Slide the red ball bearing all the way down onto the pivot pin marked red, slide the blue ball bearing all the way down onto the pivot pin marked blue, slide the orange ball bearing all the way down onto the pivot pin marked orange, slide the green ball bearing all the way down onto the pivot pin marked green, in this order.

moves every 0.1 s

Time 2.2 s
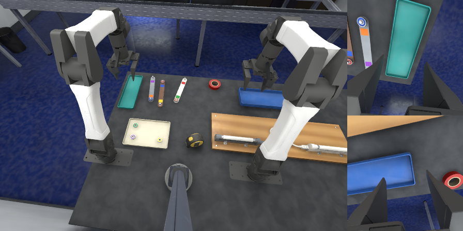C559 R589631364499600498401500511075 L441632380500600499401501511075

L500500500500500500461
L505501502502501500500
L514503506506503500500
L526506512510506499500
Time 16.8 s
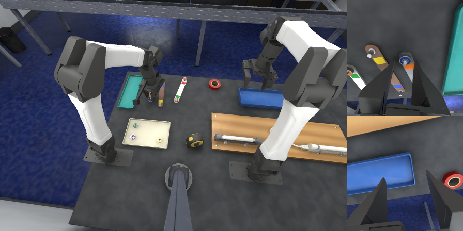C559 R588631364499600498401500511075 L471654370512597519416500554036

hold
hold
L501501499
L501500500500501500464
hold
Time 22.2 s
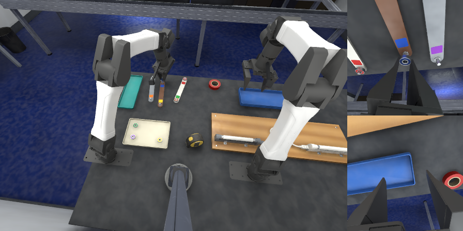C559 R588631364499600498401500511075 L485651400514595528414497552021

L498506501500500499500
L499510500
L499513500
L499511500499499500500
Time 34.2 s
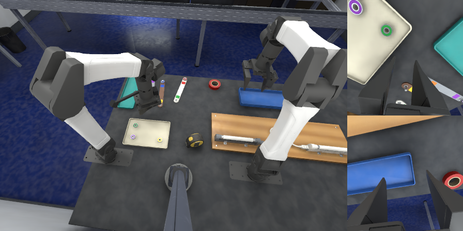C559 R588631364499600498401500511075 L461647342501600501464499593036

L485507461501496497500
L492511474501498497500
L497512486500499498500
L499510493
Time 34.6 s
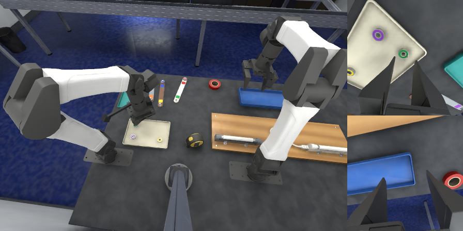C559 R588631364499600498401500511075 L457650332504600502460499592036

L500506497500500500500
L501502499
hold
hold
L501504499
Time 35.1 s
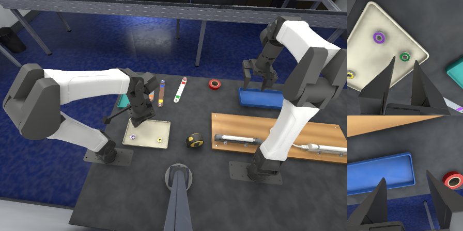C559 R588631364499600498401500511075 L457651331504600502460500592036

L501508499
L501511499
L500511499499500501500
L500509500
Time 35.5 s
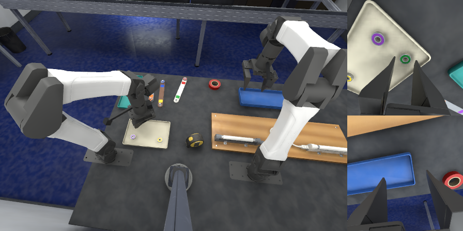C559 R588631364499600498401500511075 L457654331504600502460499592036

L500507499
hold
hold
hold
L500501500500500500500
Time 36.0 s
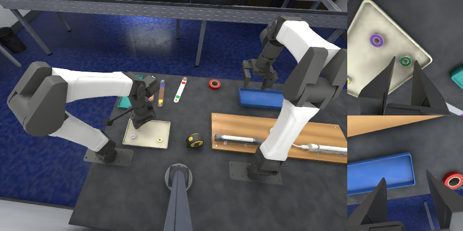C559 R588631364499600498401500511075 L457655331503600502460500592036

L501500501500500500464
hold
hold
L501499501501500499500
hold
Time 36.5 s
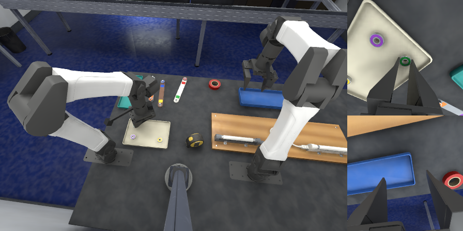C559 R588631364499600498401500511075 L457655331503600502460500592021

L501497501
L501494501
L502491501
L502488501
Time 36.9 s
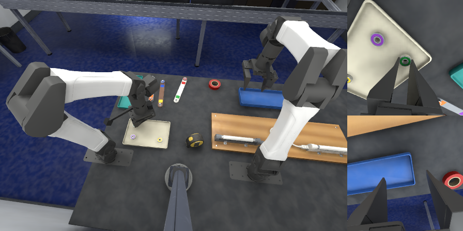C559 R588631364499600498401500511075 L457654331504600502460500592021

L501487501
L501488501
L501491500
hold
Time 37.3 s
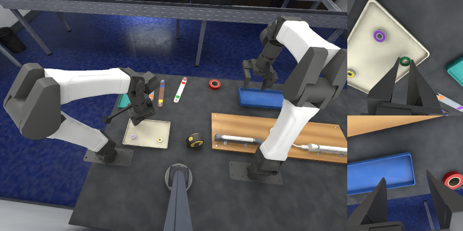C559 R588631364499600498401500511075 L457651331504600502460500592021

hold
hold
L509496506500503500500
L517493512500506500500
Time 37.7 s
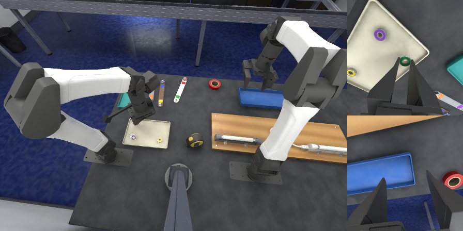C559 R588631364499600498401500511075 L459650332504600502462500592021

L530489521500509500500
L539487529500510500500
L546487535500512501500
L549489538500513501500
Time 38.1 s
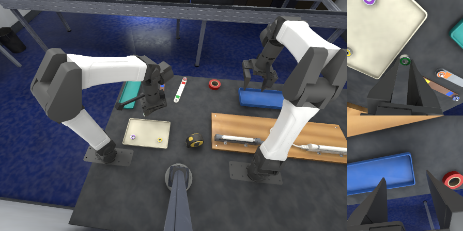C559 R588631364499600498401500511075 L472646342504600502473499596021

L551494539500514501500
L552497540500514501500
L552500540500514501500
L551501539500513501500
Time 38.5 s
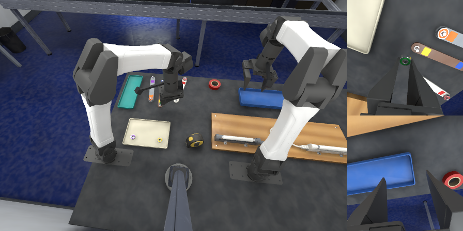C559 R588631364499600498401500511075 L488644355504600502488499599021

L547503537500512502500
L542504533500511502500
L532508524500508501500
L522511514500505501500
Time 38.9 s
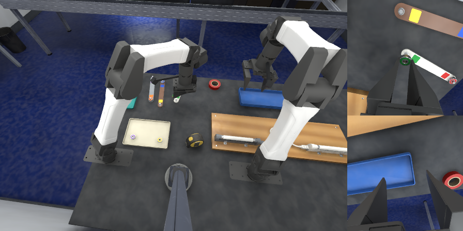C559 R589631364499600498401500511075 L503646367504600502501498600021

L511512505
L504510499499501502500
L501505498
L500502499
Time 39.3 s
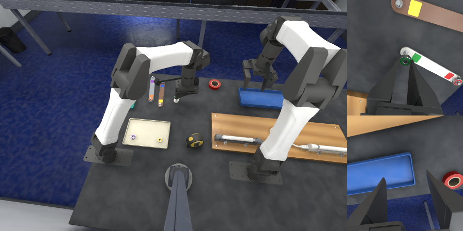C559 R588631364499600498401500511075 L505649367503600502502498600021

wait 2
L499500501500500497500
L499498503501500493500
L499497502501501490500
L499496502501500490500
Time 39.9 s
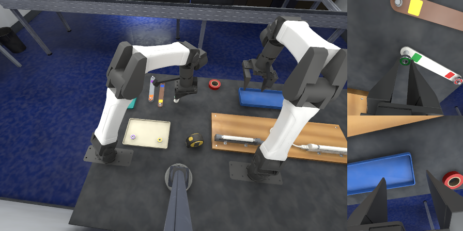C559 R589631364499600498401500511075 L505649368511599502502498600021

L499496502501500490500
L499497502501500490500
L499499501
hold
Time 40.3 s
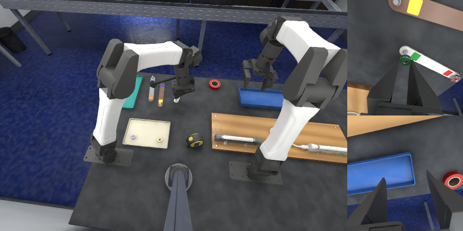C559 R589631364499600498401500511075 L505648368520598503502497600021

hold
hold
L502502499500501499500
L503506497499502500500
L502508499
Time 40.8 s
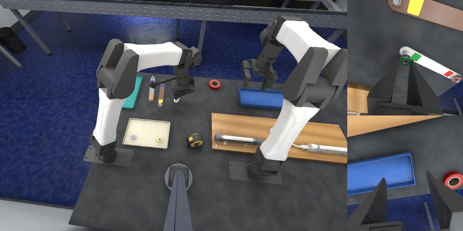C559 R588631364499600498401500511075 L505649368520598502503497600021

L502509499
L502509499
L501508499
L499506500500500499500
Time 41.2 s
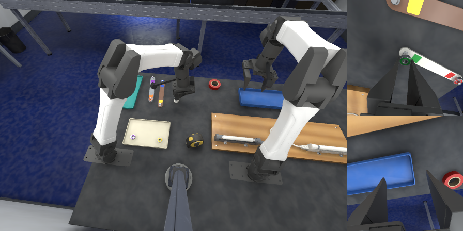C559 R588631364499600498401500511075 L505651368520598502503497600021

L499507501500500498500
L499512500
L499517500498500500500
L499517500
hold
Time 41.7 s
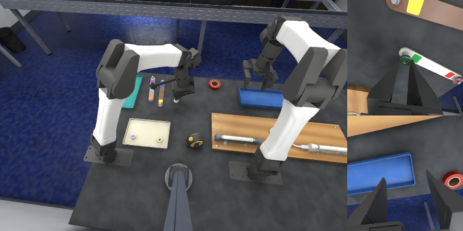C559 R588631364499600498401500511075 L505651368521598503502496600021

hold
L500507500499500500500
L501497501
L500493501499500499500
L501490501500500499500
L502491502
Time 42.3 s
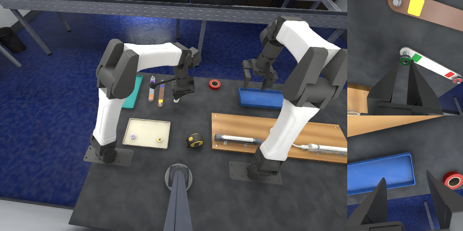C559 R588631364499600498401500511075 L505650368521598502502497600021

hold
L502493502
hold
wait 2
L501500501
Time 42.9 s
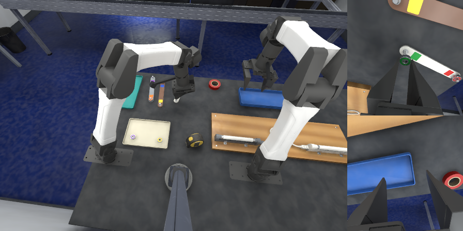C559 R588631364499600498401500511075 L505649368521598502502497600021

L500504500500500499500
L499506500
L499506499
L500505500
